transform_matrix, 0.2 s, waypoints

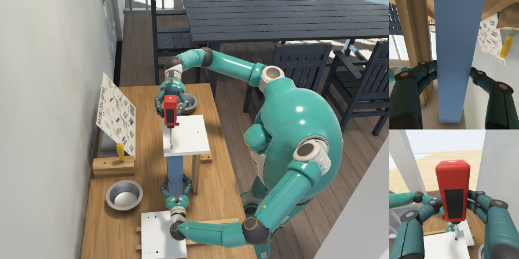R 513 72 536, 14 97 -18, 99 -14 1, 35, tips 0 -25 144, 12 27 146, -12 27 146. L 500 84 172, -3 -100 1, 100 -3 -2, 53, tips 0 34 145, 12 -35 146, -12 -36 146. Base. Camera 576 954 1283, -12 -72 -68, -99 13 4
right matrix: 0.019 0.990 0.138 0.513 0.179 -0.139 0.974 0.072 0.984 0.006 -0.180 0.536; gripper: 0.035; thumb: 0.000 -0.025 0.144; index: 0.012 0.027 0.146; middle: -0.012 0.027 0.146
left matrix: -0.019 0.999 -0.028 0.500 -0.009 -0.028 -1.000 0.084 -1.000 -0.018 0.010 0.172; gripper: 0.053; thumb: 0.000 0.034 0.145; index: 0.012 -0.035 0.146; middle: -0.012 -0.036 0.146
base: 0.000 0.000 0.000

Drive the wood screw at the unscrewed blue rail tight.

right matrix: 0.024 0.990 0.137 0.513 0.172 -0.139 0.975 0.074 0.985 0.000 -0.174 0.533; gripper: 0.021; thumb: 0.000 0.011 0.126; index: 0.012 -0.005 0.133; middle: -0.012 -0.005 0.133
left matrix: -0.020 0.999 -0.043 0.499 -0.007 -0.043 -0.999 0.084 -1.000 -0.019 0.008 0.172; gripper: 0.038; thumb: 0.000 -0.006 0.128; index: 0.012 -0.004 0.137; middle: -0.012 -0.002 0.134
